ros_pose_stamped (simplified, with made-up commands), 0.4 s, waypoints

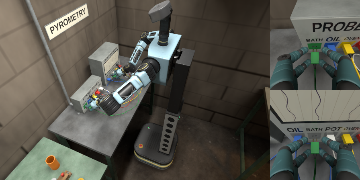R 515 -118 937, 78 -3 -63, -3 -100 1, 33, tips 19 -25 131, 19 24 131, -19 17 131, -19 -18 131. L 517 299 936, 78 -4 -63, -6 -100 -1, 32, tips 19 24 131, 19 -24 131, -19 -18 130, -19 18 130. Base. Camera -180 979 1988, 29 -65 -70, -92 -40 -1
right_pose: {position: {x: 0.5154, y: -0.1183, z: 0.9369}, orientation: {x: 0.902, y: -0.011, z: 0.432, w: 0.013}}
right_gripper: {position: 0.0331}
right_thumb: {thumb_x: 0.0186, thumb_y: -0.0249, thumb_z: 0.1311}
right_index: {index_x: 0.0186, index_y: 0.0244, index_z: 0.1311}
right_middle: {middle_x: -0.0186, middle_y: 0.0175, middle_z: 0.1310}
right_ring: {ring_x: -0.0186, ring_y: -0.0178, ring_z: 0.1310}
left_pose: {position: {x: 0.5175, y: 0.2988, z: 0.9360}, orientation: {x: 0.902, y: -0.028, z: 0.431, w: 0.009}}
left_gripper: {position: 0.0324}
left_thumb: {thumb_x: 0.0185, thumb_y: 0.0242, thumb_z: 0.1309}
left_index: {index_x: 0.0186, index_y: -0.0244, index_z: 0.1308}
left_middle: {middle_x: -0.0186, middle_y: -0.0177, middle_z: 0.1303}
left_ring: {ring_x: -0.0186, ring_y: 0.0176, ring_z: 0.1303}
base: {forward: 0.0000, left: 0.0000, turn_left: 0.000}

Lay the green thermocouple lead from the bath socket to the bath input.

right_pose: {position: {x: 0.5169, y: -0.1188, z: 0.9330}, orientation: {x: 0.903, y: -0.003, z: 0.430, w: 0.006}}
right_index: {index_x: 0.0186, index_y: 0.0245, index_z: 0.1310}
right_middle: {middle_x: -0.0186, middle_y: -0.0054, middle_z: 0.1210}
right_ring: {ring_x: -0.0186, ring_y: 0.0051, ring_z: 0.1211}
left_pose: {position: {x: 0.5188, y: 0.2988, z: 0.9322}, orientation: {x: 0.902, y: -0.036, z: 0.430, w: 0.013}}
left_index: {index_x: 0.0186, index_y: -0.0245, index_z: 0.1308}
left_middle: {middle_x: -0.0186, middle_y: 0.0052, middle_z: 0.1203}
left_ring: {ring_x: -0.0186, ring_y: -0.0053, ring_z: 0.1203}
